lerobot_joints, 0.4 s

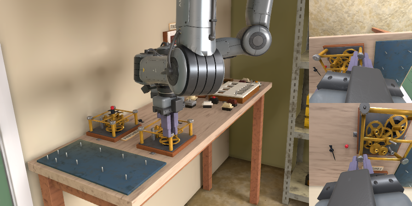R joints -1 -6 -36 85 71 -84 131, 349 -67 73, 0 0 -100, -25 97 0, 19. L joints -8 12 -34 102 -71 -84 -88, 231 69 74, 0 0 -100, 24 97 0, 19. Torso joints 652. Base. Camera -260 836 455, 55 -78 -30, -82 -56 -6
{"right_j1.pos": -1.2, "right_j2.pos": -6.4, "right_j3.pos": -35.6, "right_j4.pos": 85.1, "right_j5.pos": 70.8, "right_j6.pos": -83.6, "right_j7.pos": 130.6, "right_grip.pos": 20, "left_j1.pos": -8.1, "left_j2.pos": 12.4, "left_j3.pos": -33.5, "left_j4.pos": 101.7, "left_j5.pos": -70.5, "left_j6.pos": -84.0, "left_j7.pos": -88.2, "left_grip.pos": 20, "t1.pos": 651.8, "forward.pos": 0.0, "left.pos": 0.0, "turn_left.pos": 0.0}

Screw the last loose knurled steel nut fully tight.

{"right_j1.pos": -1.1, "right_j2.pos": -6.7, "right_j3.pos": -35.4, "right_j4.pos": 85.0, "right_j5.pos": 71.3, "right_j6.pos": -83.5, "right_j7.pos": 131.0, "right_grip.pos": 36, "left_j1.pos": -7.7, "left_j2.pos": 12.7, "left_j3.pos": -34.0, "left_j4.pos": 101.5, "left_j5.pos": -70.8, "left_j6.pos": -83.7, "left_j7.pos": -88.7, "left_grip.pos": 36, "t1.pos": 651.7, "forward.pos": 0.0, "left.pos": 0.0, "turn_left.pos": 0.0}
